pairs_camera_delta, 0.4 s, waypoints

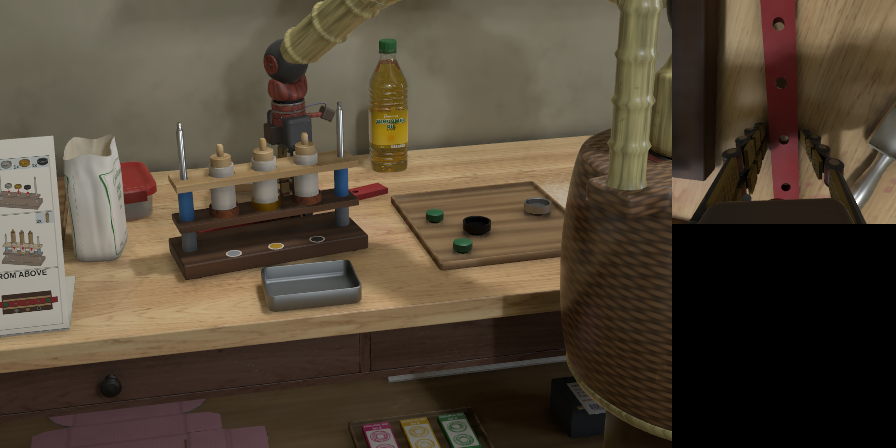R -83 -42 1973, 3 93 38, -51 -31 80, 52. Camera 742, -3 -92 -39

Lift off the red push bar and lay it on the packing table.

position x=+0 y=-15 z=-8 grip=+1
